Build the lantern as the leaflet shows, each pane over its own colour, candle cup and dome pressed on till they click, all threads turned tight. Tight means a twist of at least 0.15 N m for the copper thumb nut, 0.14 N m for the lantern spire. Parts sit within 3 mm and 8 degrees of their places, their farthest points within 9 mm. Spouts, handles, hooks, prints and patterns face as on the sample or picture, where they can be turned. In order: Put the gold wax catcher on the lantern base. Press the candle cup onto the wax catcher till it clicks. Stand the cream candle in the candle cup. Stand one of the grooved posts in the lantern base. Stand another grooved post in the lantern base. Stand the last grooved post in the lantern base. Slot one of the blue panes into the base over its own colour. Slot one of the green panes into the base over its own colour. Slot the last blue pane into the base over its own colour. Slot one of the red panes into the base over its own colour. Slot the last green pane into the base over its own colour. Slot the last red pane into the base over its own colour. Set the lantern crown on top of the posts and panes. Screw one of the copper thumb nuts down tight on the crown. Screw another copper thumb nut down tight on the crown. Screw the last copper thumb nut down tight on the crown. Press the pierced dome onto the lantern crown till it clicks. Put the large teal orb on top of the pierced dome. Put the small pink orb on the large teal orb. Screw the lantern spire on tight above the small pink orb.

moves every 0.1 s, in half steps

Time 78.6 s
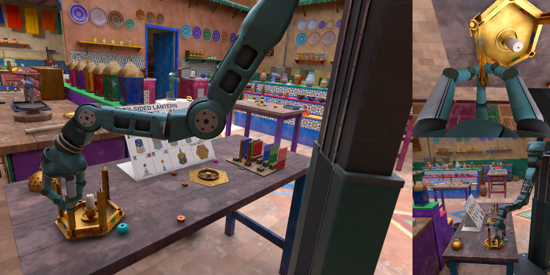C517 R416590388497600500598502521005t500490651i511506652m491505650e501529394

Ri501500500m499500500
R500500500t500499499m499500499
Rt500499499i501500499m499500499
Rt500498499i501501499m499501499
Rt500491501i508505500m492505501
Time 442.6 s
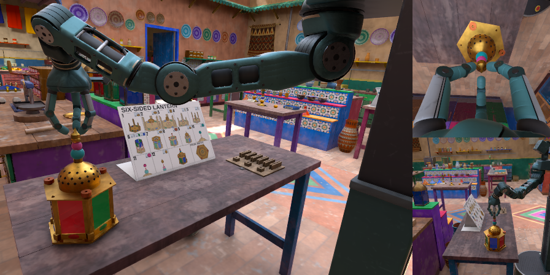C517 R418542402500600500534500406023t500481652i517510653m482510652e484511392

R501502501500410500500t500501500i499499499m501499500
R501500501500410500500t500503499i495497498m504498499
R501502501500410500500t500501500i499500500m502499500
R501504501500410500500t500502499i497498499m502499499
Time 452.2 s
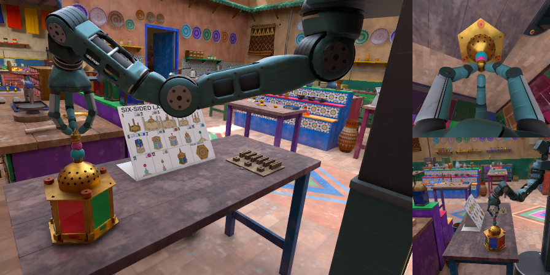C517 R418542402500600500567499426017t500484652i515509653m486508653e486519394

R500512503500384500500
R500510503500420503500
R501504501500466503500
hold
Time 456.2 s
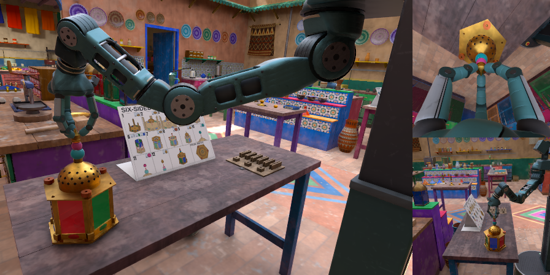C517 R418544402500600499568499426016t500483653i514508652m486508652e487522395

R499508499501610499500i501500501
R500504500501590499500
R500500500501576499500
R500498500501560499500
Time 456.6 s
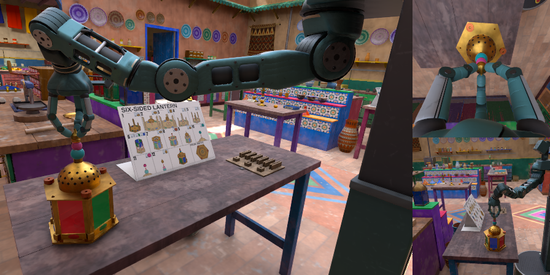C517 R418544402500600499511499401017t500483653i515508653m486508652e483508392

R500494500501508499500
R500490500501454499500
R500492500500426500500
R501492501500408500500
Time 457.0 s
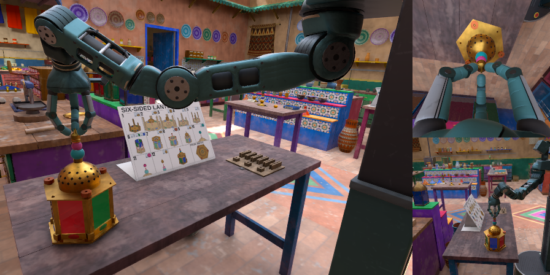C517 R418543402500600499543499410017t500484652i515508653m486508653e484512392

R503498503500392500500
R501506501501382501500
R500512503501390501500
R500514503500468500500
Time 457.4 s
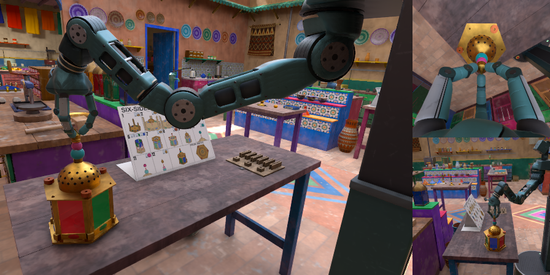C517 R418544403500600500594500465017t500484652i515508653m486508653e488524398

R501514501497560500500
R500512497500610500500
R499510499501620499500
R499506499501606499500i499500499
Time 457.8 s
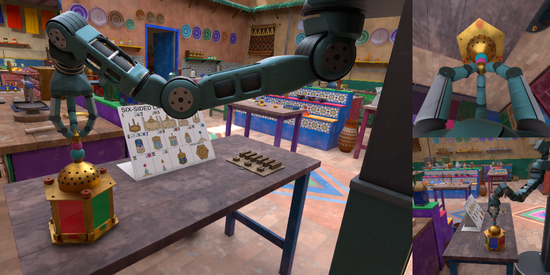C517 R418544402499600499554500416017t500483653i515509653m486508652e485518394

R499502501501586499500
R500500500501574499500
R500496500501544499500
R500492500501488499500i498499500
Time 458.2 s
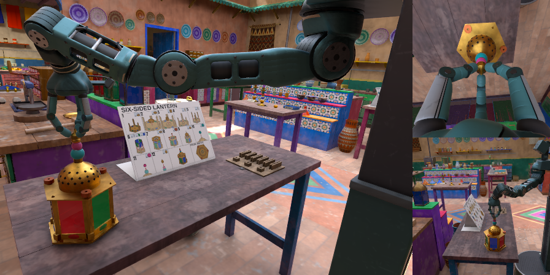C517 R418544402500600500508500400017t500483653i515508652m486508653e482504392

R500490500500444500500
R501492501500422500500i499500500
R501494501500404500500
R501500501500388500500
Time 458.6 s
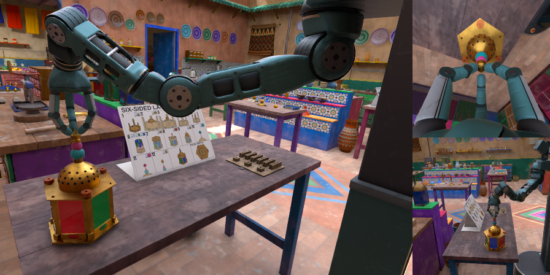C517 R418542402500600500565499424016t500484652i513508652m486508653e485517393

R501508501500380500500i501500500
R500512503501408501500
R500514503500498500500
R500514500499580499500
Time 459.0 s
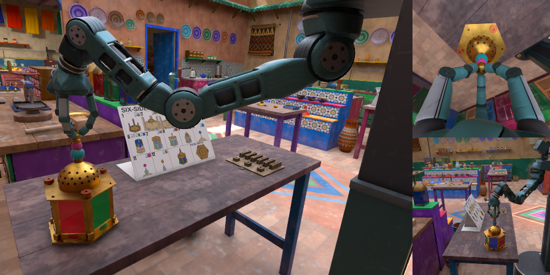C517 R418544403500600500586500449016t500484652i514508652m486508653e488524398

R500512497500616500500
R499510499500616500500
R500506500501598499500
R500502500501582499500i501500501
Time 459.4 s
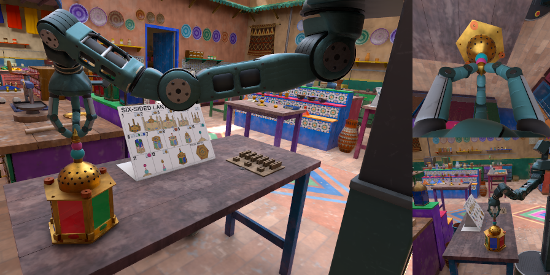C517 R418544402499600499528499404016t500483652i514508652m486508652e484513393

R499500499501572499500
R500496500501528499500
R500492500503472500500
R500490500501436501500
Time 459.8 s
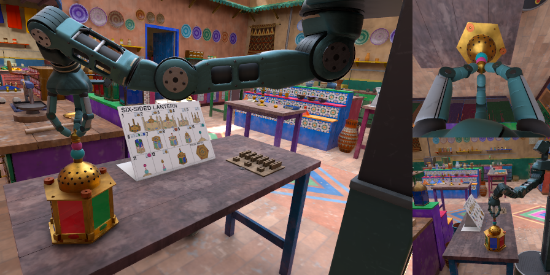C517 R418543402500600500523500403017t500484652i515508653m486508653e483507392

R500490500500416500500
R501496501500398500500
R503504503500386500500
R503510503500380500500
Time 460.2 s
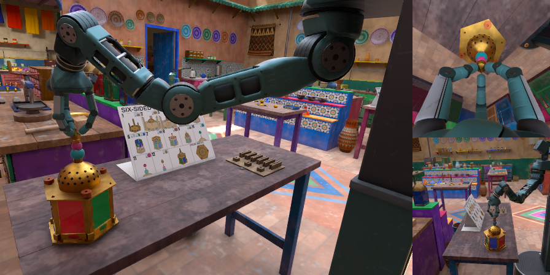C517 R418543402500600500584500445017t500484652i515508653m486508653e486521395

R500514503500432500500
R500514503500526500500
R501512499500594500500
R500512497501620499500
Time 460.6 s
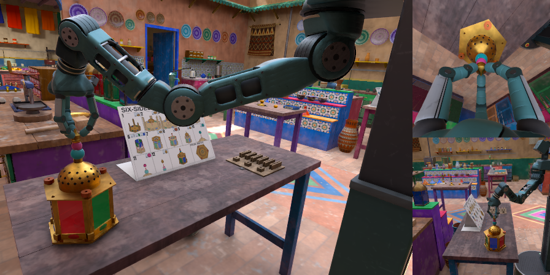C517 R418545402499600499569500428017t500483653i515508653m486508652e487523396

R499508499501612499500
R499504501501592499500
R499500501501578499500i499499500
R500498500501562499500
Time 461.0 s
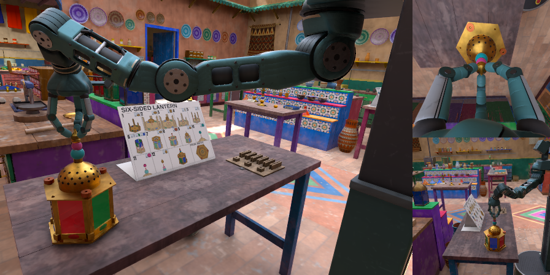C517 R418544402500600500512500401017t500483653i515509653m486508652e483508392

R500494500501512499500i498499499
R500490500500458500500t500501500
R501492501500430500500
R501492501500412500500
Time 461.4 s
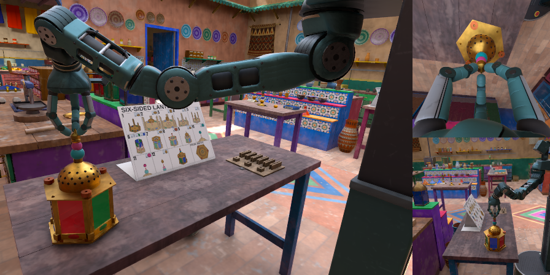C517 R418543402500600500541500409016t500484653i514508652m486508653e484512392

R501496501500392500500i501500500
R501506501500382500500
R500512503501384501500
R500510503501420501500
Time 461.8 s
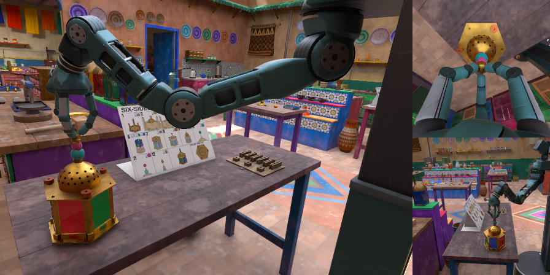C517 R418544402500600500595500468016t500484653i514508652m486508653e488524398

R501504501500466500500
hold
hold
R500508500499550499500
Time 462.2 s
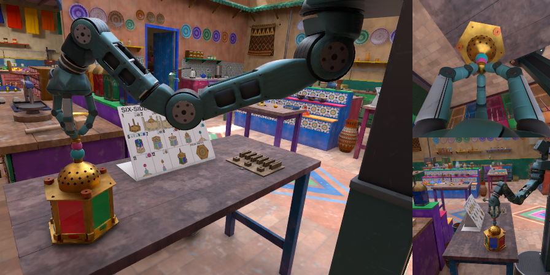C517 R418544402500600500597500475016t500484653i514508652m486508653e488526399

R501512501500598500500
R501512499500620500500i500500501
R499510499500618500500t500499500
R499506499501602499500m500500499
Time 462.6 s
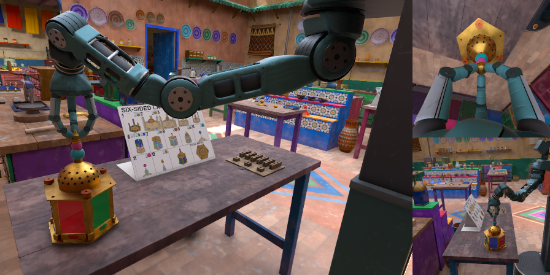C517 R418544402499600499544499410016t500483652i514508653m486508653e485518394

R500504500501584499500
R500500500501572499500
R499496499501538499500
R500492500501482499500m501500500
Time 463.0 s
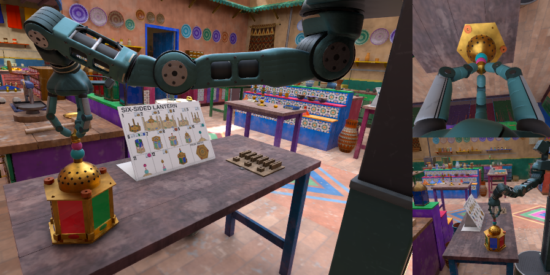C517 R418544402500600500509500400017t500483652i515508653m486508652e482504392

R500490500500440500500t500501500m500500501
R500492500500420500500
R501496501500402500500
R501502501500386500500
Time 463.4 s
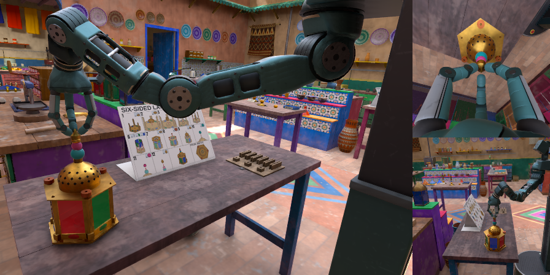C517 R418543402500600500567499425016t500484652i514508653m485508653e485517394

R500508503500380500500
R500512503501416501500
R500516503499506501500
R501514499497584500500
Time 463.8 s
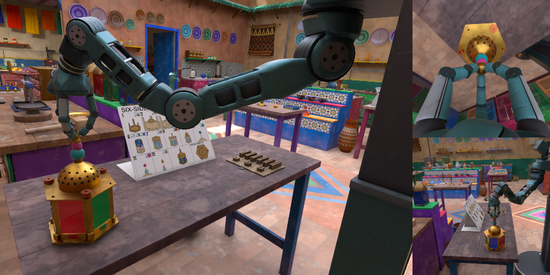C517 R418544403500600499586500448016t500484652i514508653m485508653e488525398

R500512497499618499500
R499510499501616499500
R499506499503596497500i500500499
R499502499501580499500
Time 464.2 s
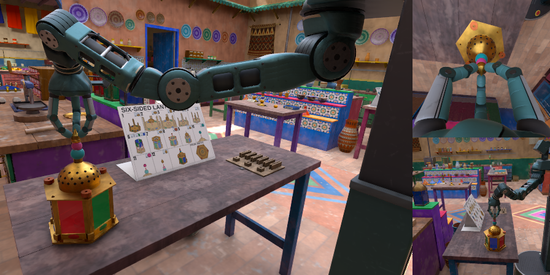C517 R418544402500600499527499404016t500484653i514508652m486508652e484513393

R499500499501570499500m501500500
R500496500501524499500
R500492500503468500500i499500500
R500490500501434501500
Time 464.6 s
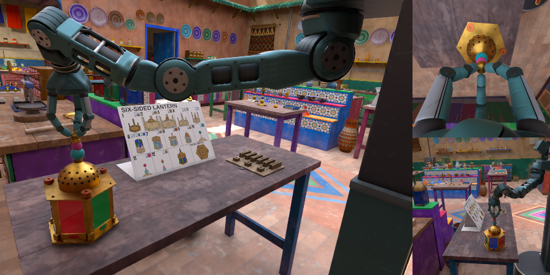C517 R418544402500600500524500403016t500484653i514508652m486508652e483508392

R501490501500414500500
R501496501500396500500
R501504501500384500500
R501510504500380500500
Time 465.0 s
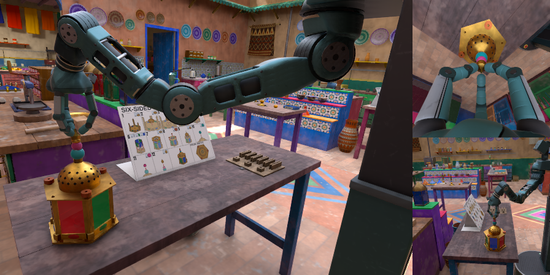C517 R418543402500600500585500447016t500484653i514508652m486508652e487522395

R500514503500440500500
R501516501500536500500
R501514499500600500500
R500512497500620500500i500500501m499500501
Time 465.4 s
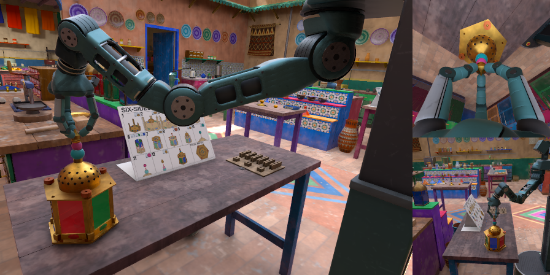C517 R418545402499600499568500426015t500484653i514508652m487508652e487522395

R499508499500610497500
R499504501500590497500
R500502500501576499500m498501501
R500498500501560499500
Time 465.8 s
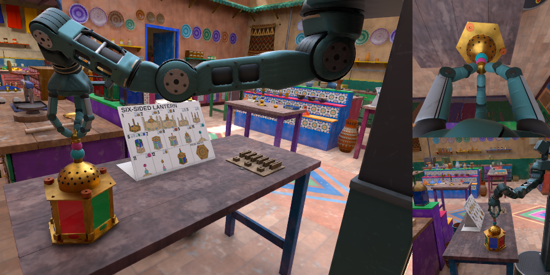C517 R418544402499600499512499401016t500483653i515508653m487508652e483508392

R500496500501508499500m498501501
R500492500501456499500m498501501
R501492501501428499500m499500500
R501492501500408500500m501500500
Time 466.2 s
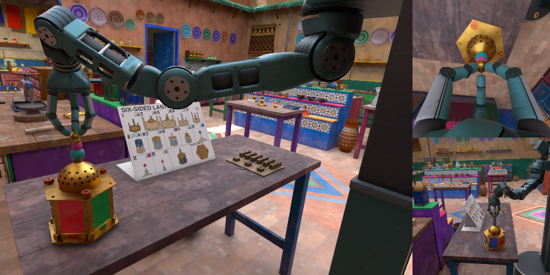C517 R418543402500600500543500410017t500484653i514508653m485509653e484512392

R501498501500390500500
R501506501500382500500
R500512503501392501500
R500514503499468501500
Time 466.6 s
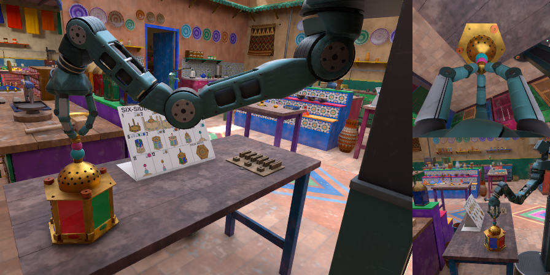C517 R418544402500600500593500464016t500484653i514508653m486508653e488525398

R501514501499560501500
R501512499499610499500
R499510499500620497500
R499508499501606499500
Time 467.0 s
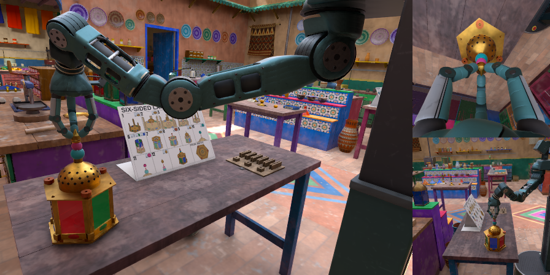C517 R418545402500600499546499411016t500484653i514508652m486508653e485518394

R499504499503586500500
R499500499501574499500i501500500
R499498499501546499500m501500500
R500494500501490499500m501500499
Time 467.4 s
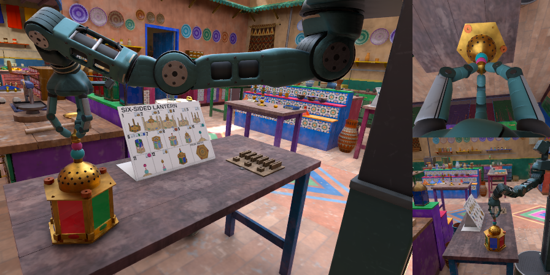C517 R418544402500600500508500400017t500483653i515509653m486508653e482504392

R500490500501444499500
R501490501500422500500
R501494501500404500500
R503500503500388500500
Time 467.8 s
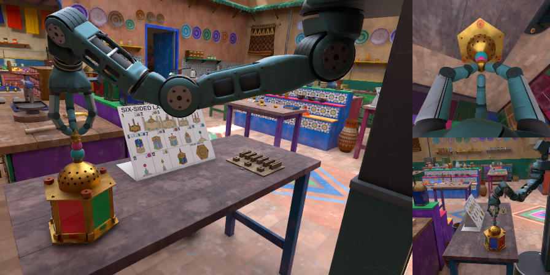C517 R418543402500600500565500424016t500484653i515509653m486508652e485517393

R501508501500380500500
R500514503501408501500
R500516503500498500500
R500514500497580500500m500500501
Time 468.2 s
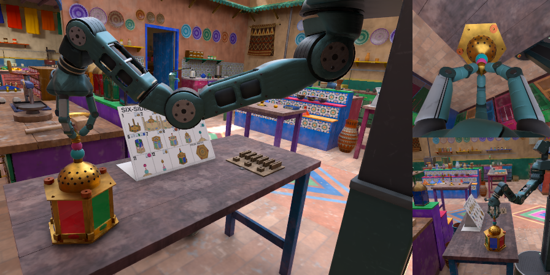C517 R418545402500600499586500450016t500484653i515509652m486508652e488525398

R501512499500616500500i499500500m500500501
R500508500501616499500
R500504500501600499500
R500500500501582499500
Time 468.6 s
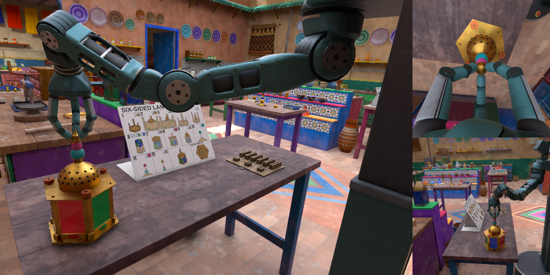C517 R418545402499600499529499404019t500483653i516509653m485509653e484514393

R500498500501572499500i497498499
R500494500501530499500
R500490500501472499500t500502499
R500490500500436500500i497498499
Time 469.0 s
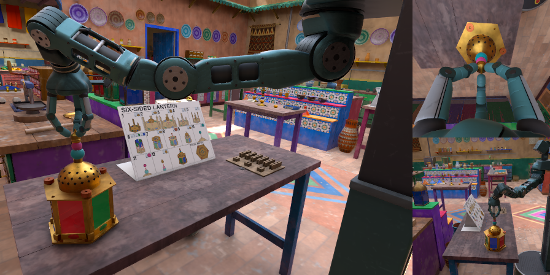C517 R418544402500600500523500403016t500484652i514508652m486508653e483507392

R501492501500416500500i499499500
R503496503500398500500t500499500i501500500
R501502501500384500500t500499500
R501510501500380500500
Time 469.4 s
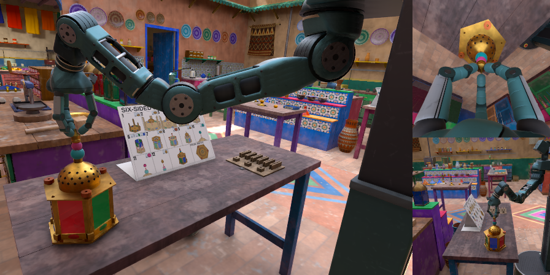C517 R418543402501600500577499437016t500484652i513508652m486508653e486521395

R500514503501432501500
R500516503499526501500
R501514499499596501500
R500512497500620500500
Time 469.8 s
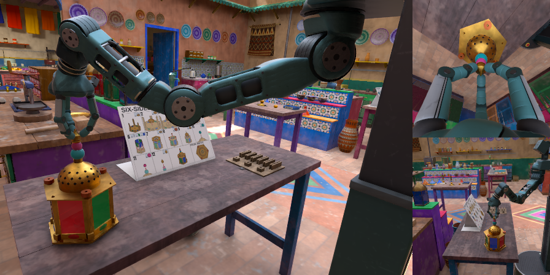C517 R418545402499600499569500428018t500482652i515508652m485508653e487523396

R497508500501612499500t500501500
R499504501500594497500m502499499
R501496501501578499500t500504498i493496497m507496497
R500492500501562499500t500507496i488493494m511494494
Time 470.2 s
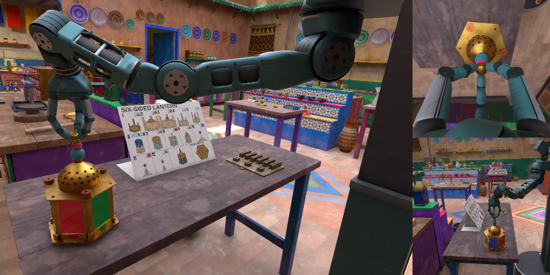C517 R418545402500600500512500401019t500482652i516509653m485509653e483509392

R500490500501512499500t500506497i490494495m509495495
R501486501500458500500m509495496
R501490501500430500500i495497497m504498498
R500492503500410500500
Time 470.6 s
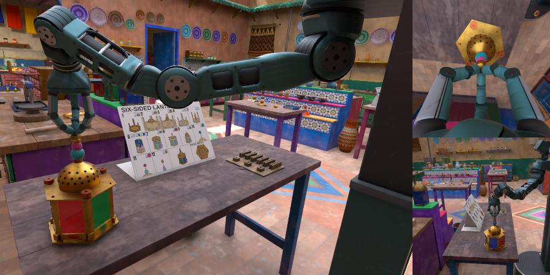C517 R418543402500600499541499409004t500488650i509505649m492504649e484512392

R501498501500392500500t500496502i506503503m493504503
R501506501501382501500t500496503i507504504
R500512503501382501500
R500510503500420500500i502501501m498501501
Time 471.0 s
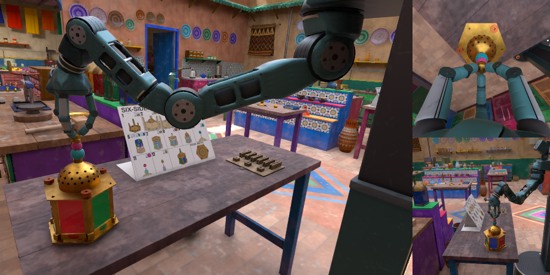C517 R418544402500600500592500460016t500484652i515508653m486508652e488525398

R500504503499466501500
hold
Ri499499500
Rt500498500i500500499m499501500
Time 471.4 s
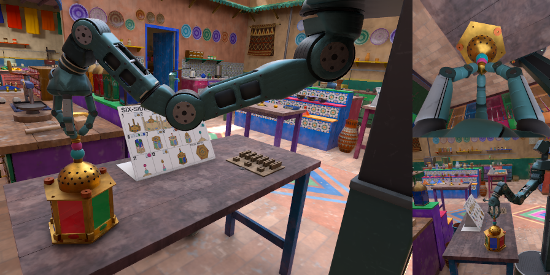C517 R418544402499600500597501475017t500484653i515509653m486508652e488526399

Rt500493500i506503500m493504500
Rt500492500i508505499m491505500
R500502500m491505500
Ri503502500m497502500
